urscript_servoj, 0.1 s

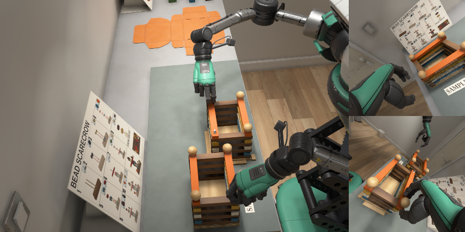R joints 106 39 -91 80 123 -70 -50, 546 -79 1010, -1 0 -100, 2 100 0, 37, tips 15 21 124, 24 73 125, 6 73 126, -10 40 66, -21 39 60. L joints 141 89 -116 111 83 -71 24, 491 397 1050, 0 -1 -100, -100 0 0, 44, tips 15 -17 125, 24 -76 125, 6 -77 125, -10 -40 66, -22 -39 59. Torso joints 225. Base. Camera 624 979 1886, 4 -74 -67, -100 3 -10
servoj([1.8519, 0.6726, -1.5815, 1.3998, 2.1518, -1.2281, -0.8780]) # right
rq_move(158) # right
set_thumb([0.015, 0.021, 0.124]) # right
set_index([0.024, 0.073, 0.125]) # right
set_middle([0.006, 0.073, 0.126]) # right
set_ring([-0.010, 0.040, 0.066]) # right
set_little([-0.021, 0.039, 0.060]) # right
servoj([2.4597, 1.5508, -2.0160, 1.9429, 1.4531, -1.2401, 0.4126]) # left
rq_move(138) # left
set_thumb([0.015, -0.017, 0.125]) # left
set_index([0.024, -0.076, 0.125]) # left
set_middle([0.006, -0.077, 0.125]) # left
set_ring([-0.010, -0.040, 0.066]) # left
set_little([-0.022, -0.039, 0.059]) # left
set_torso([0.225])
set_base([0.000, 0.000, 0.0000])

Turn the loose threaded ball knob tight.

servoj([1.8185, 0.4603, -1.5399, 1.0663, 2.2535, -1.5953, -1.4093]) # right
servoj([2.4611, 1.5515, -2.0146, 1.9425, 1.4548, -1.2420, 0.4112]) # left
set_thumb([0.015, -0.016, 0.124]) # left
set_ring([-0.010, -0.040, 0.065]) # left
set_little([-0.021, -0.039, 0.059]) # left
